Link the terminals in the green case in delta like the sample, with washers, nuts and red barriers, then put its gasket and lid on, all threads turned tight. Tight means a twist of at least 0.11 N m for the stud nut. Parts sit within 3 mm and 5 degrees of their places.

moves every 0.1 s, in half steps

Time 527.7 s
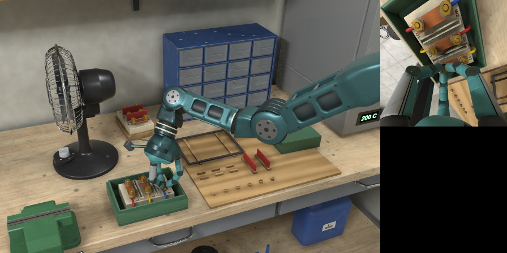C531 R484687482501600500564500576009t500488650i511506651m489506652e552626463

R502498500502624500500t500504498i494497497m507496496
R502498500500626500500t500501500i499500500m501500500
R500498500500582502500t500499500i501500500m499500500
R502500498502488502500m499501500
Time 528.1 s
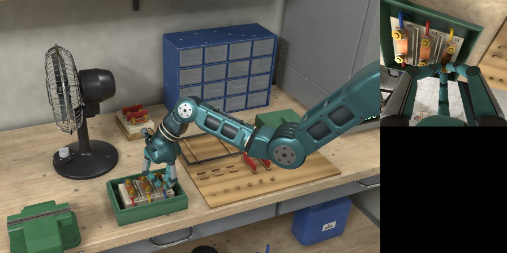C531 R484687482500600499600500509012t500487651i513507652m488507652e560636455

R502500500502412500500t500498499i501501499m498501499
R500500502500380500500m498501500
R498500502500376500500t500497501i501501501m503498501
R498500502500376500500t500496502i502501501m503499501
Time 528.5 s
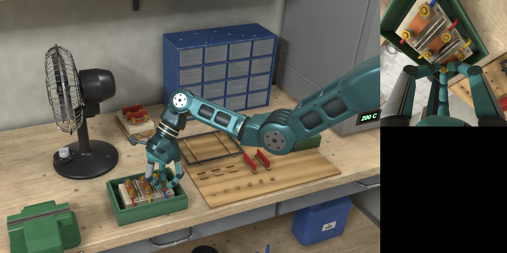C531 R484687483500600500569500572016t500484651i514508651m486508652e554628462

R498498498498396500500m504498500
R500496498498440500500t500503499i495497498m505497497
R500498500500498500500t500510496i488493494m512493492
R500500502502558500500t500515493i482490489m518490487
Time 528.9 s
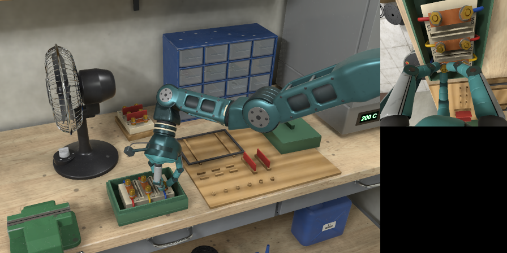C531 R484687482500600500531500595011t500485651i512507651m489506652e546619466

R500500500500600500500t500511494
R500498500500620500500t500507496i488493493m514492491
R500498500500624500500t500505498i492495496m510494495
R500498498502626500500t500501500i498499499m502499499
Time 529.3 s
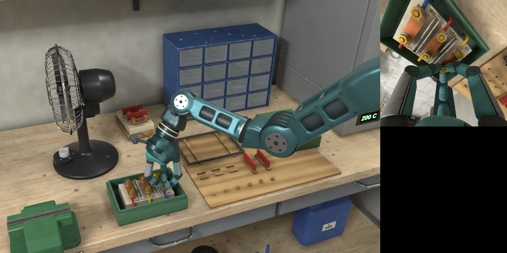C531 R484687482501600500589499546009t500487650i511507650m489506652e557632459

R500498498502598502500t500499500i501500500m499500500
R500500498500508502500t500499500i501501500m499501500
R500500500500424500500t500498499i501501499m499501499
R500500502500382500500
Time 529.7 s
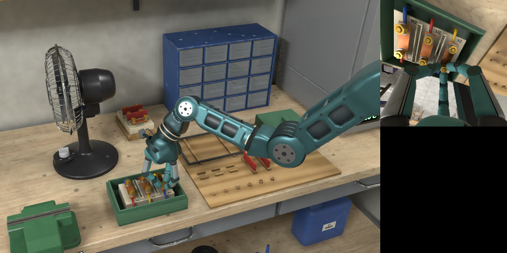C531 R484687482500600501595499532013t500485651i513508651m488507652e559634457

R498500502498374500500t500496502i503502502m503499501
R498500500498376500500t500499501i499499500m503498499
R498498498498390500500t500506498i491495496m510494494
R500498498498432500500t500512494i484491491m516491489
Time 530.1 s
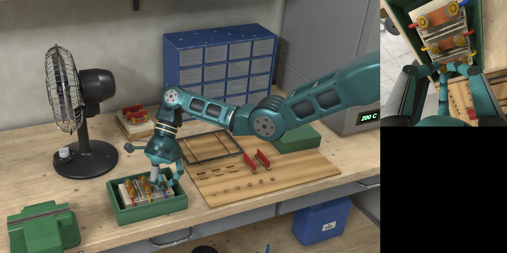C531 R484687482500600500539500592012t500484651i513507651m489507652e548621466

R498498498500484500500t500511494i485492491m516491489
R498498500500546500500t500508496
R500498500500594500500
R500498500500620500500
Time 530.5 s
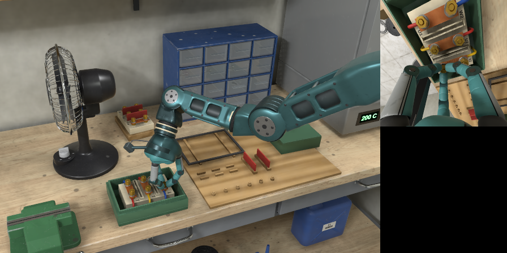C531 R484687483501600500557500582009t500487649i511506650m490506651e551625464

R500498498502624500500t500506497i490494494m512493493
R500498498502626500500t500502499i496498498m504498498
R498498500500610502500t500499500i501500500m499500500
R498498500500528502500
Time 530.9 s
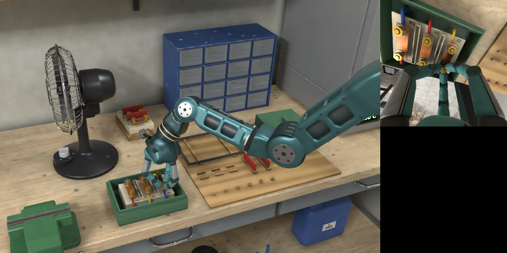C531 R484687482500600500599500511011t500486650i512507650m488507651e560636455

R500498500500436500500
R500500500500386500500
R500502502500376500500t500494503i503502502m498501502
R500502500500376500500t500500501i497498499m504497498
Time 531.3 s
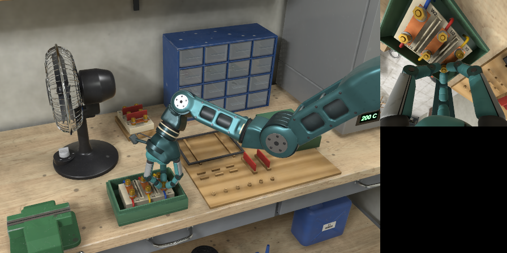C531 R484687482500600501575499566015t500484650i514508651m487507652e555629461

R498500500498384500500t500507497i489494494m512493493
R498498498498422500500t500513494i483490490m518490489
R498496498498470500500i486492491
R500496498500534500500
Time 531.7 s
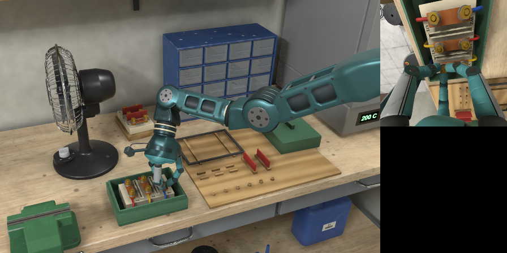C531 R484687483500600500529500596009t500486650i511506650m489506651e546618467

R500496498500586500500t500508496
R500496498500618500500i487493492
R500498498500624500500t500507497i489494494m513492492
R500498498502626500500t500503499i495497498m506497497
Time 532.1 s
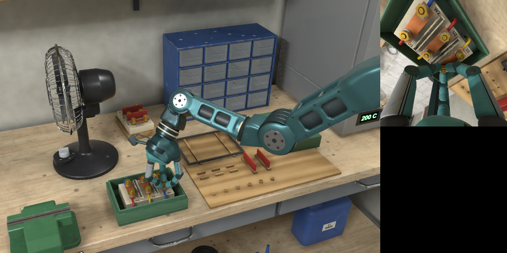C531 R484687483501600500584499554009t500486650i511506650m489506651e556631460

R498496498502622500500t500500499i500500499m499500500
R498496498502586502500t500499500i501500500m499501500
R498498500502538502500i500500499
Rt500499500
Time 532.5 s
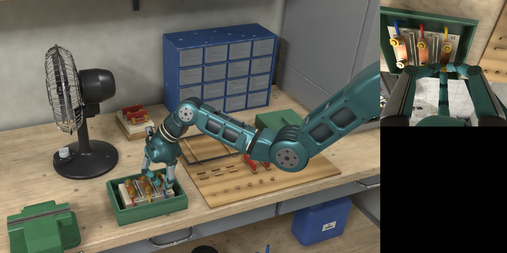C531 R484686482500600500600500496014t500485650i514508651m487507651e561636454

Rt500501500
R500502500500498500500t500501500
R502502500500462498500i498499499
R502500500500414498500
